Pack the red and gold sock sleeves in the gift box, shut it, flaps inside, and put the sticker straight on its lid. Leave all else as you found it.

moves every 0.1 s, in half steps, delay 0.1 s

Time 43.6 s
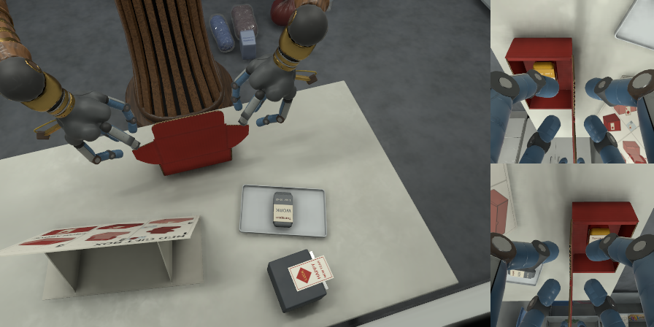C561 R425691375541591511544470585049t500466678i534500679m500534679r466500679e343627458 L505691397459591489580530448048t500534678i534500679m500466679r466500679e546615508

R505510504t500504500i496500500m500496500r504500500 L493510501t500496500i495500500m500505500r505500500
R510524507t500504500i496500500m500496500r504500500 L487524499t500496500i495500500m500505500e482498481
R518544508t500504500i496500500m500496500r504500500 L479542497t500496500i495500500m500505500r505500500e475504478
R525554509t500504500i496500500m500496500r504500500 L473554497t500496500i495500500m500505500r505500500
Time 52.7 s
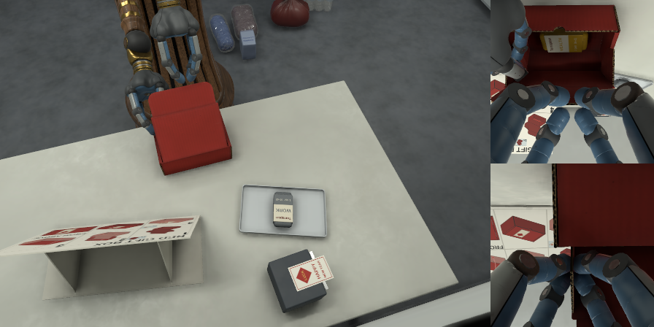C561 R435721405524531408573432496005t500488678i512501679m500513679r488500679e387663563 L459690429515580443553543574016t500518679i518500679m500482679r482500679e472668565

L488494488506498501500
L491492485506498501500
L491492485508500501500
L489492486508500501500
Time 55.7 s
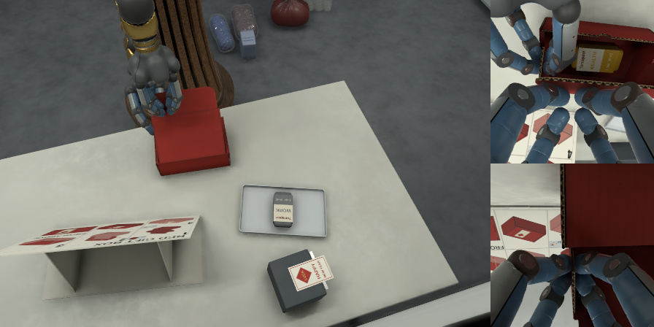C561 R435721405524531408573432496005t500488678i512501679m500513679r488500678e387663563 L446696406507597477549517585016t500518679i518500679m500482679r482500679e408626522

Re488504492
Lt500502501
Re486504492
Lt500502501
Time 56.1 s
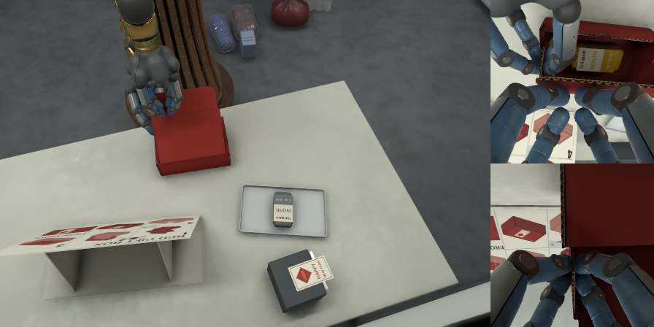C561 R435721405524531408573432496005t500488678i512501679m500513679r488500679e385664563 L446696406507597477549517585016t500518679i518500679m500482679r482500679e408626522

Re484506491
hold
Re479506488
hold
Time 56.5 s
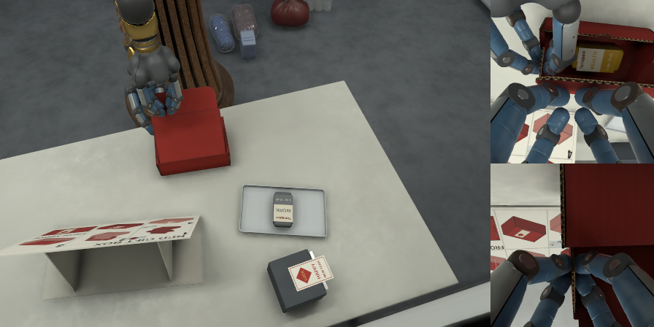C561 R435721405524531408573432496006t500488678i512501679m500513679r488500679e382665562 L446696406507597477549517586016t500518679i518500679m500482679r482500679e408627522

Re477506488 Lt500502501
Re473506486
Re476506485
Re478504486
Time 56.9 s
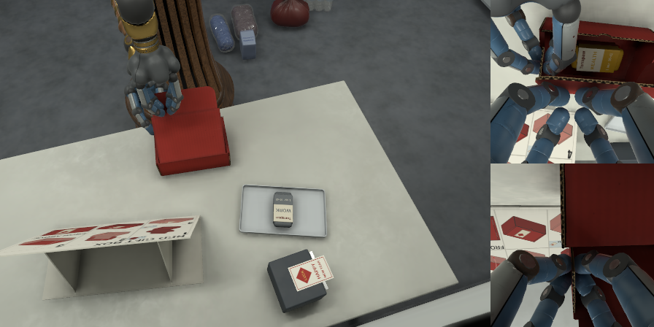C561 R435721405524531408573432496006t500488678i512501679m500513679r488500679e377666561 L446696406507597477549517586016t500518679i518500679m500482679r482500679e408626522

Re478504486
Re478504486
Rt500506497m495485492r511505494 Lt500502500
Re482504486
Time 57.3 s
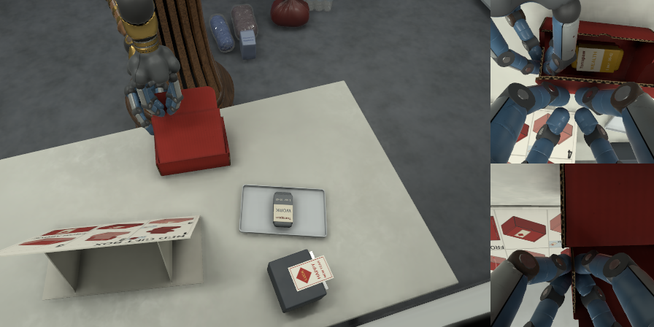C561 R435721405524531408573432496005t500488678i512501679m500513679r488500679e373667559 L446696406507597477549517586016t500518679i518500679m500482679r482500679e408626522

Re477504483
hold
Re484504486 Lt500502501
Rt500503498i494498496m497493496r506503497
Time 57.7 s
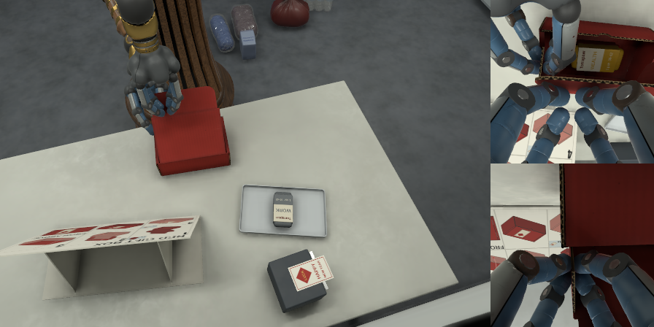C561 R435721405524531408573432496005t500487679i512501679m500513679r488500679e370667557 L446697406507597477549517585017t500519679i518500679m500482679r482500679e408626522

R504496502t500499500i499500500m500499500r501500500
Ri501500500m500501500r499500500
R501496503t500499500i501500500m499502500r498501500
R501496503t500498499i502500499m499502499r497501499
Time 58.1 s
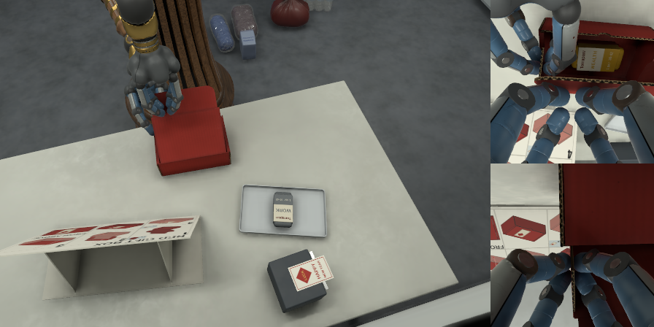C561 R435720405524531408573432496009t500486679i514501680m501514680r487499679e368667556 L446696406507597477549517585017t500519679i518500679m500482679r482500679e408626522

R501496503t500497499i502500499m499503499r497501499 Lt500501501
R500494509t500491500i509500500m499509500r490501500
R496492518t500487500i513500500m499514500r486500500
R490488528t500484500i517499500m500516500r483500500
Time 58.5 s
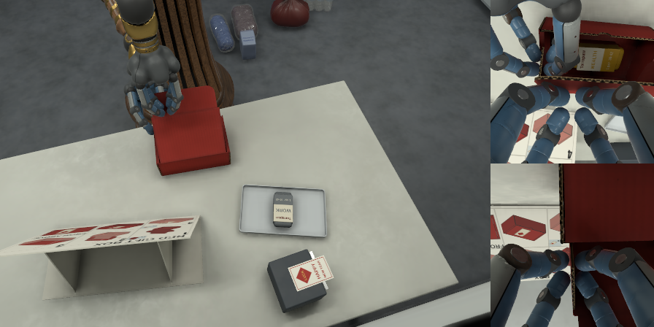C561 R434720406524531408573432496021t500479678i519501679m500520679r481500678e368667557 L446697406507597477549517586017t500519679i518500679m500482679r482500679e408626522

R485484539t500484500i518499500m500517500r483500500
R477484542502498501500t500484500i518500500m500518500r482500500
R465486535505496502500t500483500i518500500m500518500r482500500 L502500505498504499500
R460486530505494504500t500487500i514500500m500515500r485500500e461494529 L502502505
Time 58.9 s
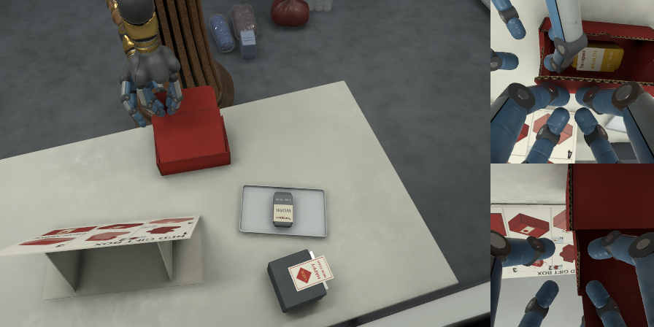C561 R430717414525532409573432496063t500458678i540500679m500541678r459500678e367666566 L446696406507597477549517585017t500519679i518500679m500482679r482500679e408626522

R458488525505492504500i509500500e459494523 L503504503500504500500t500500501
R461494509507492505500e453498501 L503504503499504502500
R468498492508492506500e453504482 L502504505
R471500487508492506500e459504475 L502502505498502499500
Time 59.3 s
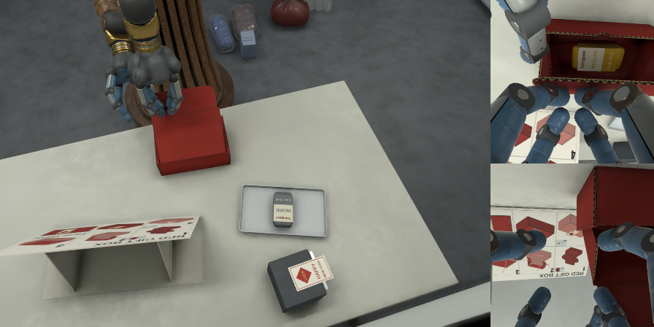C561 R422716418528537412575434497085t500448678i552500679m500552679r448500678e357665571 L446697407506597476552517584016t500518679i518500679m500482679r482500679e408627522

R471500487508490506500e465502476 L503502503498504499500t500502500
R471500487509490504500e471502476 L503502503
R469504477512488508500e476504465 L503504508500504500500
R467510461516486509500e488508449 L505506509498508499500
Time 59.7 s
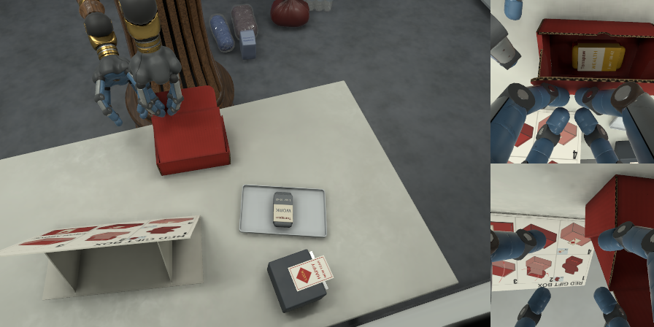C561 R414717414533545417579438498086t500447678i552500679m500553679r447500678e348665566 L447698407506597475554518582016t500518679i518500679m500482679r482500679e409628523

R470512449519482511500e501510435 L505510509498510499500
R479514438520478513500 L501516513496506500500
R492516429522476514500 L498522519494502499500
R508516427525476513500 L499524522494500499500
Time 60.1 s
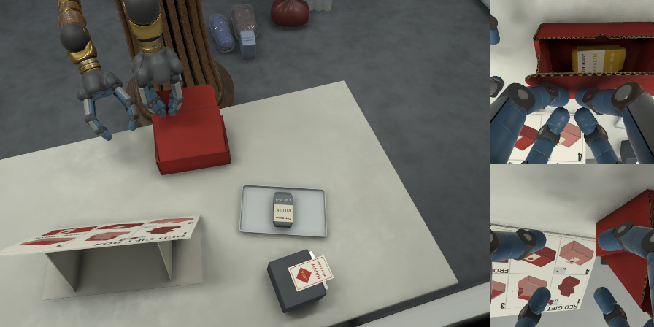C561 R408721402540559430584446502086t500447678i552500679m500553679r447500678e349667553 L447701409505596473558520579016t500518679i518500679m500482679r482500679e409631526

R520512430523478512500 L499522522494500499500
R529512434522478514500 L499524522494500499500
R539510436522478514500e579478375 L499524517494500499500t500502501
R553506440524480515500e568468371 L499526517496500500500
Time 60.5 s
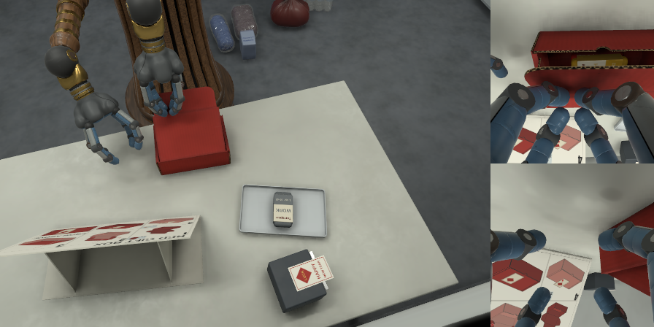C561 R414725387545573450587452509086t500447678i552500679m500553679r447500678e366667529 L446706413506595468558523578016t500518678i518500679m500482679r482500679e410636534

R563506443524480515500e563456368 L499528517494500499500t500503501
R563504456518482513500e548456392 L499528517494500499500
R551502474511490509500 L499530517494500499500
R531506499505496504500 L498530514492500499500
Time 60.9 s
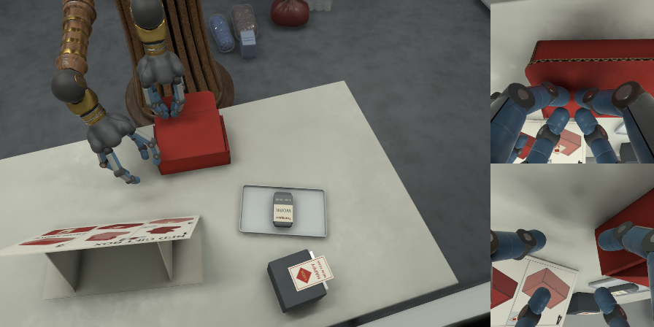C561 R427727376544584468590458515086t500447678i552500679m500553679r447500678e379659503 L446713416506593464558526577016t500518678i518500679m500482679r482500679e411640541

R517510521 L499530513492500499500
R506516527 L500528511494500499500
R503520517 L500526509494500499500
R503514508 L499522506t500502502
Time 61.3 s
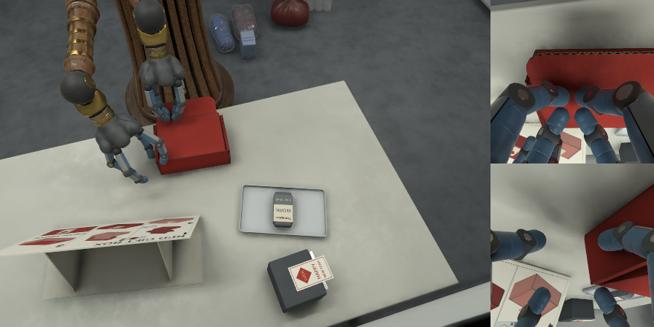C561 R430730379544585469590459515086t500447678i552500679m500553679r447500678e380659502 L445718417507591459559529576017t500518678i518500679m500482679r482500679e414644547

R501506503 L500518504496500498500
L501510503
R501498503
hold
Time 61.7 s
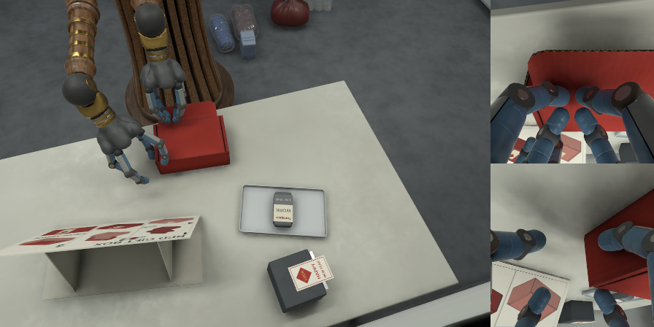C561 R430732379544584469590459515086t500447678i552500679m500553678r447500678e380659503 L445722418508590457559530575017t500519680i518500679m500482679r482500679e415646549

Rm501499500 Lt500501500
Rm501499501r500500501
hold
L503500503
R504498502m501499500 L504500502
Lt500501500
Rm501499500 L504498502
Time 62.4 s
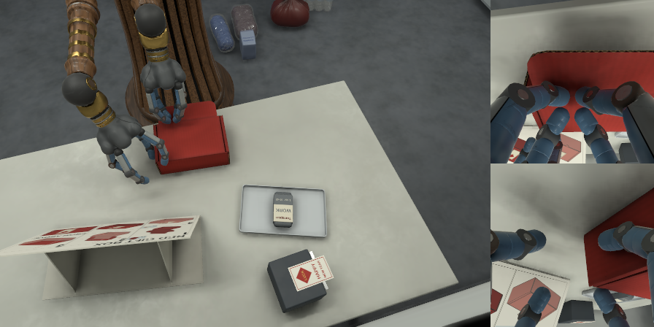C561 R430732379544584469590459515086t500447678i552500679m500553679r447500679e380659503 L445722418508590457559530575017t500519679i518500679m500482679r482500679e415646549

hold
hold
R501492503 L500492509t500500501
R500488504 L499484517
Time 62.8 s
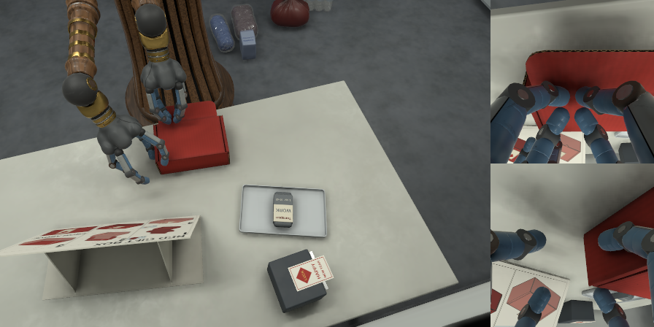C561 R430732379544584469590459515085t500447678i552500679m500552679r447500679e380659503 L446722418508590457559530575017t500519679i518500679m500482679r482500679e415646549

R499490508 L495488537t500499500
R498496510m500501500 L492498553497500501500
R499504508 L488504561
R501510507 L489508559
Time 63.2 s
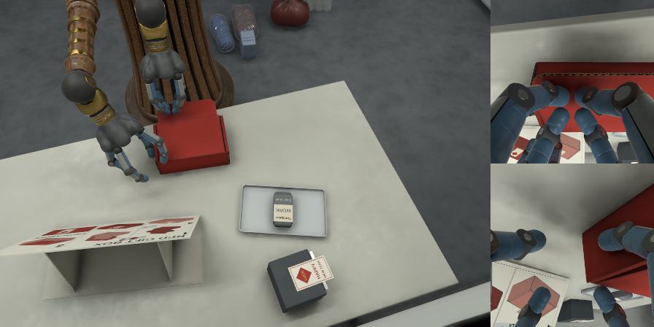C561 R430731380544584469590459515085t500447678i552500679m500552679r447500679e379659504 L444721426508589456559532574016t500518679i518500679m500482679r482500679e415648557

L493518545t500501500
L497524527
L499516513
L500506504500500500500
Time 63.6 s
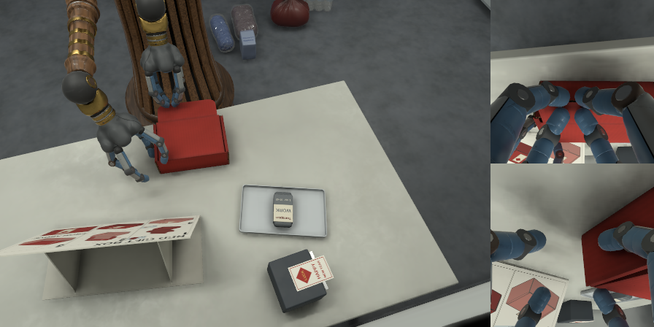C561 R430732380544584469590458515086t500447678i552500679m499553679r447500679e379659504 L442724435508589456559532574017t500518679i518500679m500482679r482499679e416649567

L501500503
R501500503m502499499
hold
Le518512499
Le540526504
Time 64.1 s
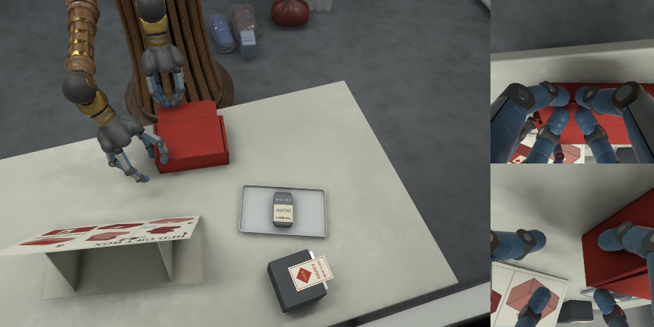C561 R430732380544584469590458515086t500447678i552500679m499553678r447500679e379659504 L443725435508589455559532574017t500518679i518500679m500482679r482500679e416650568

Lm500499500e552530506
Rm503499500 Le555530505
Le556530501
Rm503498501 Le557528499
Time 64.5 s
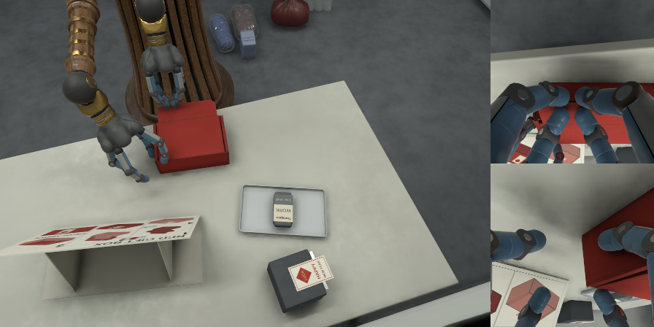C561 R430732380544584469590459515086t500447678i552500679m499553678r447500679e379659504 L443725435508589455559532574017t500518679i518500679m500482679r482500679e426655570

Le558526497
Le559524496
Le560522494
Rm503498500 Lm500501500r500501500e561518492
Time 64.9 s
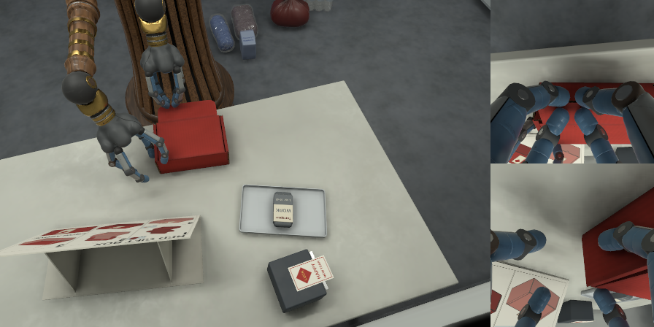C561 R430732380544584469590458515086t500447678i552500679m499553679r447500679e379660504 L442725435508589455559532574018t500518679i518500679m500481679r482499679e438661571

Le561516490
Le559516489
Le557514486
L501498503e554510487
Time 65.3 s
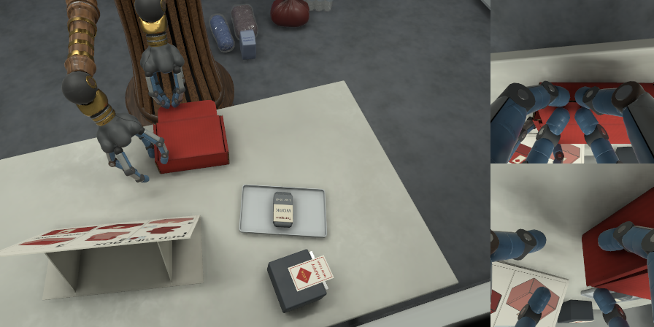C561 R430732380544584469590458515085t500447678i552500679m500552679r447500679e379659504 L442725435508589455559532574017t500518679i518500679m500482679r482500679e452665569

Rm504498500 Le548508486
Le541506486
Le534504489
Le524502491
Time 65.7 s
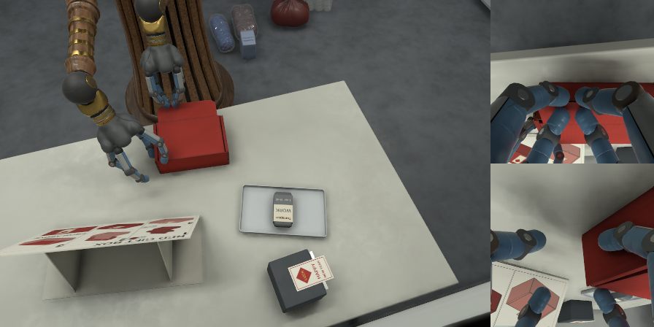C561 R430732380544584469590458515085t500447678i552500679m500552679r447500679e379659504 L442725435508589455559532574017t500518679i518500679m500482679r482500679e463667567

R500502504 L503502503500502500500
R500504504 L504508506497502501500
L501512507492502499500
R501504503 L503512503486502498500e598498487
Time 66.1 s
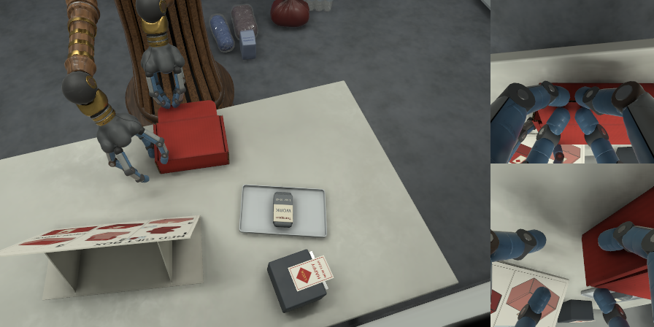C561 R430732380544584469590458515085t500447678i552500679m500552679r447500679e379660504 L443725435508589455559532574017t500518679i518500679m500482679r482500679e471668566

Rm504498499 L504514502481502498500m501500500
L504520502473500497500
L501524503467500496500m500499500
L501526503465500495500
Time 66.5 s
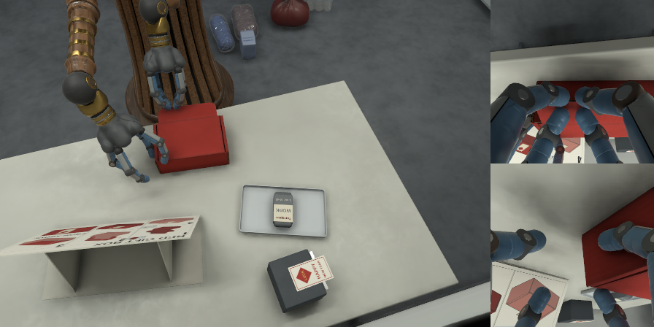C561 R430732380545584469590458515085t500447678i552500679m500552679r447500679e379659504 L443728435510583444561539569016t500518679i518500679m501483679r482500679e493666563

L500526500465500495500
L502524496467502496500
L501522494469502495500
R499504506 L501516494474500495500m500499501r499500500
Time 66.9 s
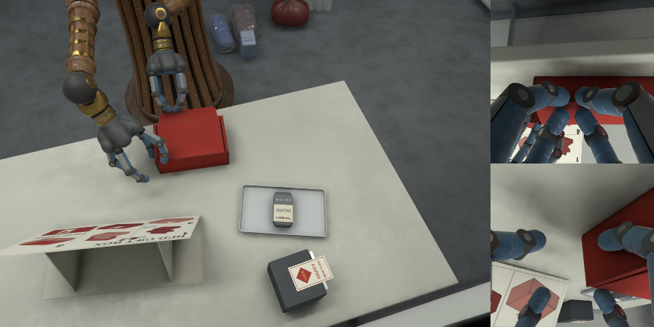C561 R430732380544584469590458515085t500447678i552500679m500552678r447500679e379659504 L443733434513562423563555555017t500518679i518500679m500482678r482500679e503665563

L499506493479500497500
R498502510m505499501 L500494491487500499500e489504506
R497502512 L502486490494500499500m499497502r499500501e491504505
R500502511 L501474487i500499500e496500500
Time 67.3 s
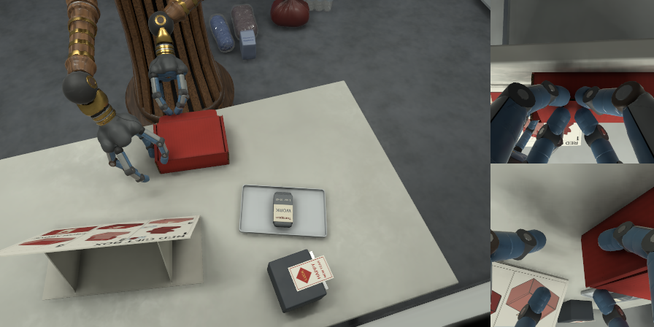C561 R430732381544584469590458515086t500447678i552500679m498553679r447500679e379660505 L443735433514550414564561546016t500519679i518501679m500483678r482500678e502665564

R500502511m509498500 L501466487i500498500e498498499
Rm510499500 L501464487i500497500e498500499
L502462486t500498500e498502499
R500500509m512499499 L501464483496500498500i500496501m501500500e495502498
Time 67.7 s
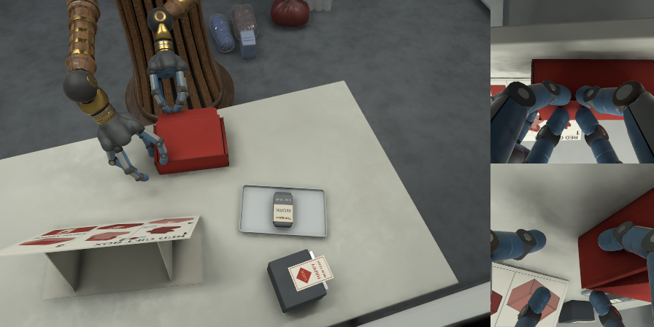C561 R430732381544584468590458514085t500447678i552500679m493552679r447500679e379660505 L444729431514549414564562545019t500520679i518502678m499481680r481500679e503665564

R501500507 L503466479495500498500e492502499
Rm513499499 L503468477492500499500t500497499e489502500
R499498506m514500499 L504470476492500499500i500495500
R499490508m515500500 L504476471494500499500t500497498m502501499
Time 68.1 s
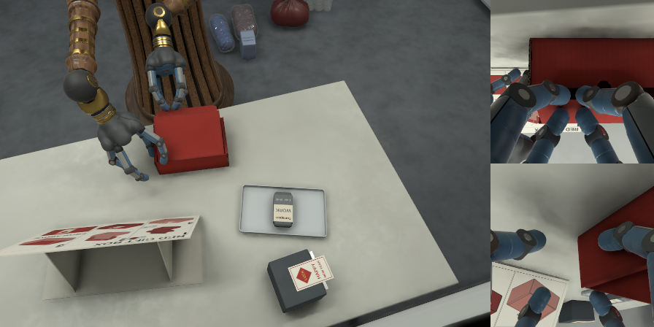C561 R430732381544584469590459514085t500447678i552500679m493552679r447500679e379660505 L444722428514547413565562544019t500519680i518501679m499480680r481500679e503665564

R497482512499498502500m516500500 L503482469t500497498
R496474518499500502500m514501499 L504494471i499496499m502501499
R497474521m511501499 L503502477
R498488514 Li497496498
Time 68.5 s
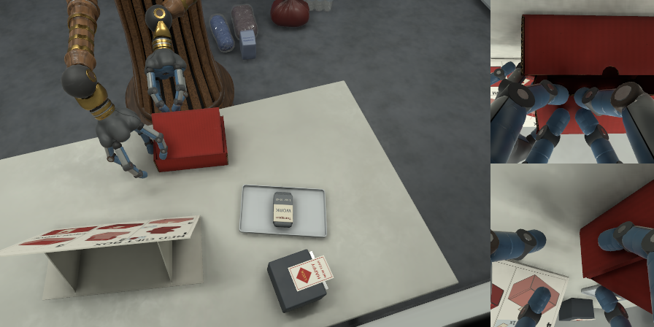C561 R429728383543584468590459514085t500447678i552500679m504552679r447500679e378661508 L445719422514544412565563542016t500518679i520500680m499482678r481500679e500665563

L500500496t500501501m501500501
Li495497497
Rm505499500
Lt500501500i494497497
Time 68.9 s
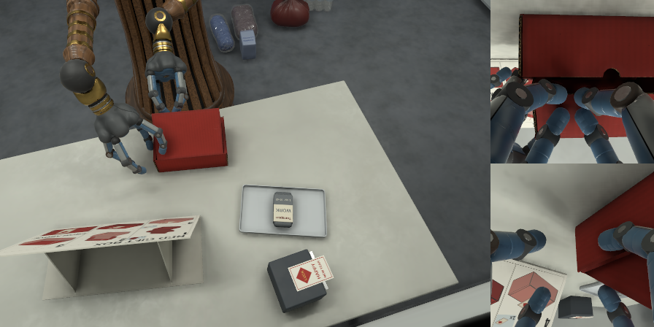C561 R429727384543584468590459514086t500447678i552500679m507553678r447500679e377662509 L445720421514544411565563542015t500518679i521500680m500483678r482500679e498666563

R499500506m504499500 L499498497i493497497
R499498513500500500500m503498500 L501498494502502501500i493497496
R497498521500502500500m502498500 L504500491504504500500m501498501
R494496528499506502500m501498500 L507504490508506501500i499501499
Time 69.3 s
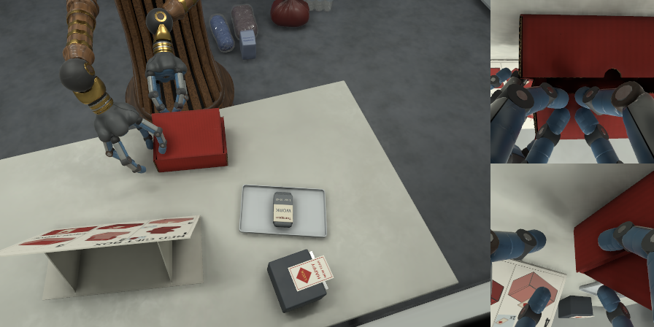C561 R428726385543584468590459513086t500447678i552500679m505553679r447500679e377662510 L445720420513545412565563542015t500518679i516497677m501483678r482501679e498666563

R492496532501506503500m500498500 L508506488512508503500i502503502
R495498526m502497499 L505506489514506502500i503503502e486502496
R498504514500500500500 L503506493517502501500m499497502
Rm505496499 L500504496514500502500m498497502r497499501
